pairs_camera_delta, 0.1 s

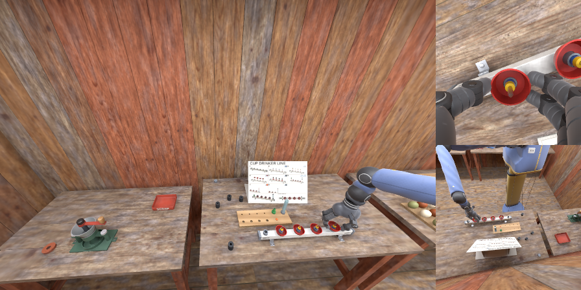R 652 449 807, -1 86 50, -93 -19 32, 48, tips 0 -34 176, 15 36 178, -15 36 178. Base. Camera 881, -1 -87 -49

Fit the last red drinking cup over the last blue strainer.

position x=+0 y=+9 z=+4 rotation rx=+0.1 ry=+0.0 rz=+0.0 grip=-15 thumb thumb_x=+0 thumb_y=+4 thumb_z=-1 index index_x=+0 index_y=-2 index_z=-1 middle middle_x=+0 middle_y=-3 middle_z=-1 | base forward=+0 left=+0 turn_left=+0.0
